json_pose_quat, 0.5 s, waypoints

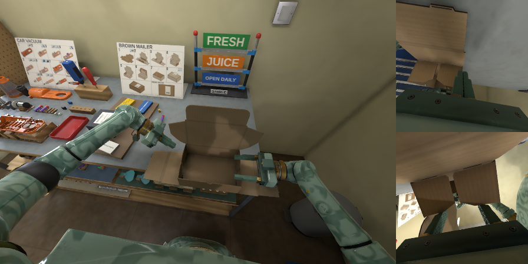R 405 -104 859, 3 99 -13, -100 3 0, 70. L 481 170 835, -4 -71 -70, 100 -9 4, 0. Base. Head 8 50. Camera 155 11 1336, 64 9 -77, 14 -99 0
{"right": {"position": [0.405, -0.104, 0.859], "rotation": [0.470, -0.524, 0.540, 0.460], "gripper": 0.070}, "left": {"position": [0.481, 0.170, 0.835], "rotation": [0.272, 0.685, 0.617, -0.274], "gripper": 0.000}, "base": [0.000, 0.000, 0.000], "head": [0.140, 0.874]}

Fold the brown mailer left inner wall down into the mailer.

{"right": {"position": [0.404, -0.104, 0.854], "rotation": [0.466, -0.524, 0.544, 0.461]}, "left": {"position": [0.405, 0.212, 0.874], "rotation": [0.279, 0.860, 0.392, -0.170], "gripper": 0.050}}
